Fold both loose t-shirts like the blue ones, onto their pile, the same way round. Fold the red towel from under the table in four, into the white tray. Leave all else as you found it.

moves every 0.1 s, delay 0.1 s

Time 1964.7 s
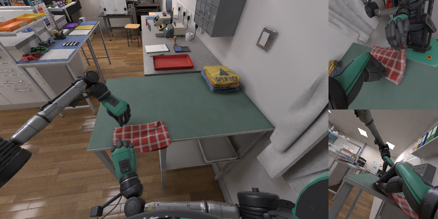C546 R457618315458553574491417555000t513540625i523548625m502551626r487547622l472549609e565602261 L455618343503600498409504542000t513456625i521452625m504453626r488453622l473451609e414568278 E492545

R504489501492506507500 L503491499500497498500t502500499r500497500
R502495500496503503500 L502496500
L501498501500499500500t501498499
Lt502496499i500501500
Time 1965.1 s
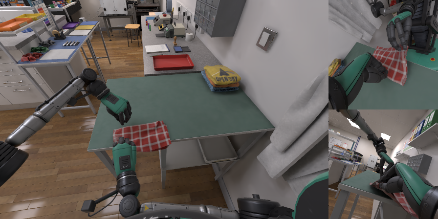C546 R458615315459557571502423563000t513540625i523548625m502551626r487547622l472549609e564603257 L457615343505600499408505538000t513459625i521450625m504450625r488449622l473447609e413568278 E492545

L500500500t502496499
hold
hold
Li500500499
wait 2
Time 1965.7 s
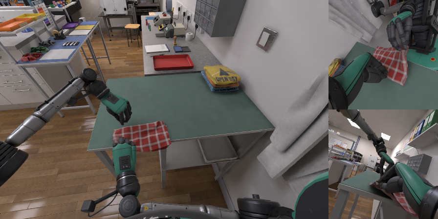C546 R458615315459557571501422563000t513540625i523548625m502551626r487547622l472549609e563603257 L456615343505600499408505538000t513458625i521450625m504450626r488449622l473447609e412568277 E492545

Lt501496498i500502500m500501499
Lt501495498
hold
Lt501496499
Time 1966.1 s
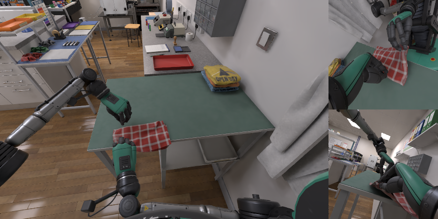C546 R458615315459557571501422563000t513540625i523548625m502551626r487547622l472549609e563603257 L456615343505600499408505538000t514458624i522449626m504450625r488449622l473447609e412568277 E492545

hold
Li500501499
hold
hold
hold
